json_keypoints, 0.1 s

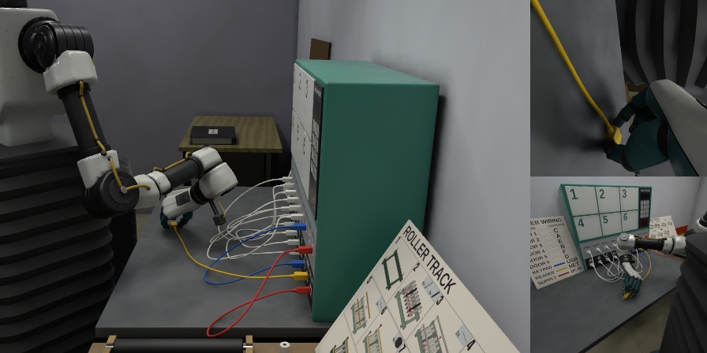R 295 -183 833, 31 58 -75, -88 48 0, 9, tips 15 31 124, 15 65 126, 7 44 74, -10 40 66, -21 39 60. Base. Camera -570 -1276 1386, 72 63 -28, 66 -75 2
{"arm": {"points": [257.1, -252.6, 923.8, 307.6, -190.4, 833.2, 282.0, -176.4, 833.4], "thumb": [14.5, 30.6, 124.4], "index": [15.0, 65.5, 125.9], "middle": [6.7, 43.9, 73.9], "ring": [-9.6, 40.3, 66.2], "little": [-21.0, 38.8, 60.0]}, "base": [0.0, 0.0, 0.000]}

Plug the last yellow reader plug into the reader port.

{"arm": {"points": [257.3, -252.9, 922.8, 303.9, -189.1, 831.9, 286.4, -179.4, 832.0], "thumb": [15.4, 34.9, 124.4], "index": [16.0, 58.6, 126.0], "middle": [6.7, 43.9, 74.0], "ring": [-10.4, 40.2, 66.3], "little": [-20.7, 38.7, 60.1]}}
